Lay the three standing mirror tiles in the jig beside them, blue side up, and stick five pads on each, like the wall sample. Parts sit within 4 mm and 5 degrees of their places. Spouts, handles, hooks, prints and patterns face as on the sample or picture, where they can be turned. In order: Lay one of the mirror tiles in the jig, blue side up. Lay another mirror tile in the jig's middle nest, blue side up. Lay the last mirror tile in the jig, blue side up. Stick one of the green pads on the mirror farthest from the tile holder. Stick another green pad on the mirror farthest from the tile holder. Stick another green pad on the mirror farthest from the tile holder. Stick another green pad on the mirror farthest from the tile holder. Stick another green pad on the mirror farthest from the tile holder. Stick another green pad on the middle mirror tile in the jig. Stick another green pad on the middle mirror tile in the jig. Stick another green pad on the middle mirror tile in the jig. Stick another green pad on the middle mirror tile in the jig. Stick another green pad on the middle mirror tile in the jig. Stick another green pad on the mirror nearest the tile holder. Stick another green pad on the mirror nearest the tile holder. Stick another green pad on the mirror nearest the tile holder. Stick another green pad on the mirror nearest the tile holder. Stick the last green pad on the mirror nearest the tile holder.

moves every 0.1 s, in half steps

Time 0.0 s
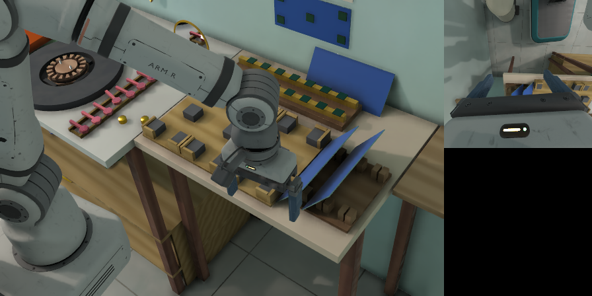C545 R497682392499600500415499553110e416579403

hold
B502500505
B506500518
R501500503 B512500538
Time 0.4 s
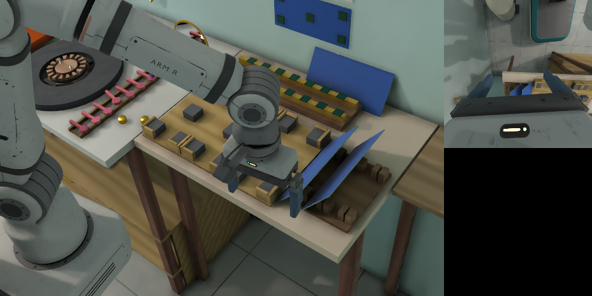C545 R498682395499600500414499552110e416579404

B517501557
R500500504 B520501574
B522501585
B522502591
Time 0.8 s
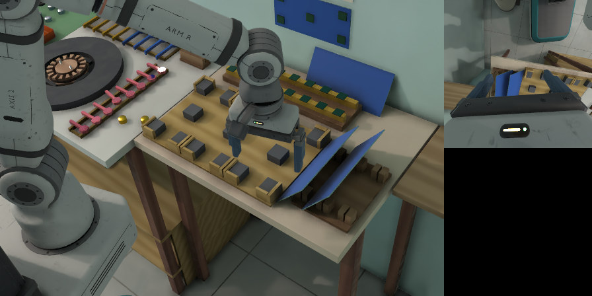C545 R500682421499600500408499539110e418579416

B520502589
R500500500 B516501580
B512503562
B506503539
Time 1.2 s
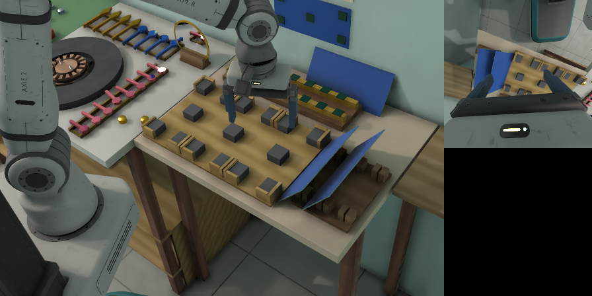C545 R499682443499600499403499525110e419579428

R500500497
hold
R500500497
hold
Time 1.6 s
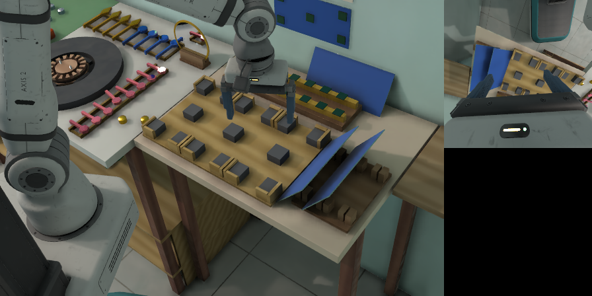C545 R498682446499600500402499522110e418579429

hold
hold
hold
hold
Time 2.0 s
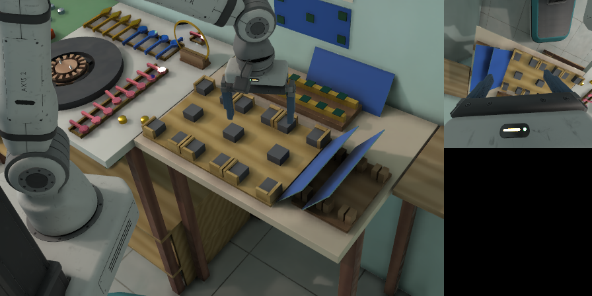C545 R498682446499600500402499522110e418579429

R508506499502502504460 B500500500
R517514496504506508460
R532526493507512514460
R545536493510516519460
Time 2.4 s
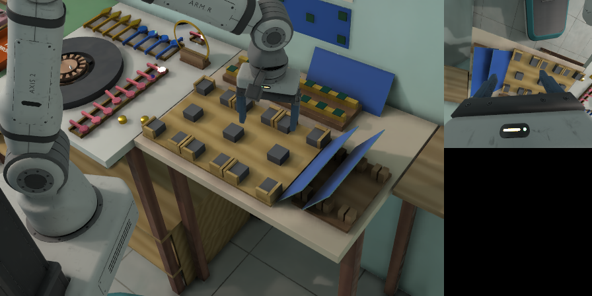C545 R503686445491600504404491528087e425581429

R555544491512518526460
R560546488514520527460
R561548489514520527460
R560546490514522527460
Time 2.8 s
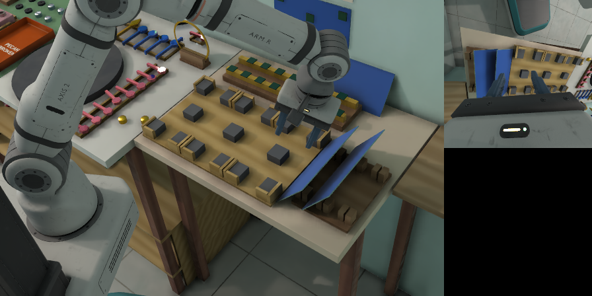C545 R514695443475596515412471538056e448592428

R560546490514522527468
R561546489514520527500
R560548490514520527500
R555550494514520524500
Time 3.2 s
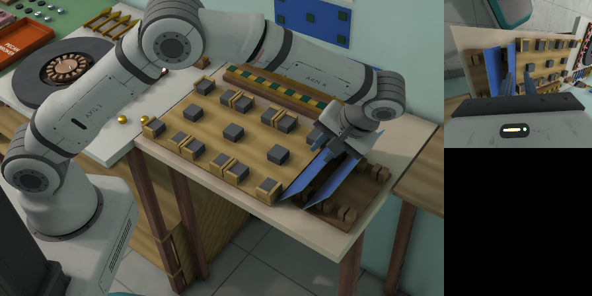C545 R529707441457585531430447548024e469611424

R538552501510518519500
R520550507508512515500
R505538509505506509500
R495526509
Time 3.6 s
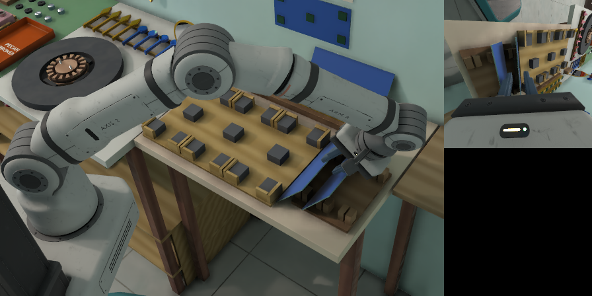C545 R533716442452578539439438550024e478626421

R495510506500502500500
hold
hold
R498500499
hold
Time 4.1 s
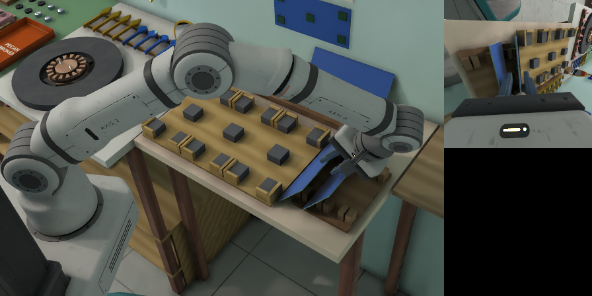C545 R532717442452579539440438550024e479626421

hold
hold
R495508506500500500496
R489516509500500500489
R484524513
